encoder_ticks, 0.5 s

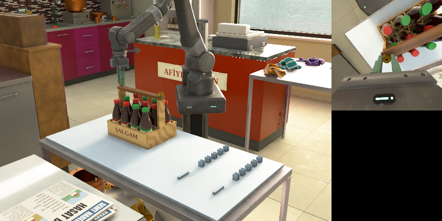R joints 53 30 87 0 62 -167, 292 -416 259, 0 0 -100, 91 41 0, 23. Torso joints 499. Base. Camera 1999 -257 724, -94 3 -34, 4 100 -2
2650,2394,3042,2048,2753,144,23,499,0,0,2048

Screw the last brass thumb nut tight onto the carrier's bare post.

2650,2398,3048,2047,2740,207,18,499,0,0,2048
